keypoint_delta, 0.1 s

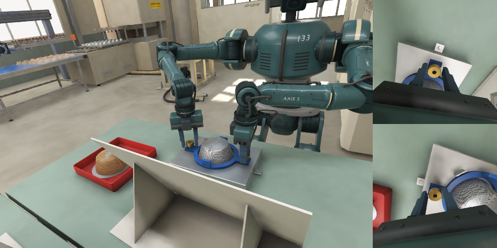R -35 418 664, 1 100 -1, 100 -1 -2, 37. L 141 419 559, -1 100 0, -44 0 -90, 37. Base. Camera 478, -5 45 89, 99 11 0

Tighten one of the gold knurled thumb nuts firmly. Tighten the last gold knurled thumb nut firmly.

R500500500500500499500500501 L500500500500500500500500500 B500500500
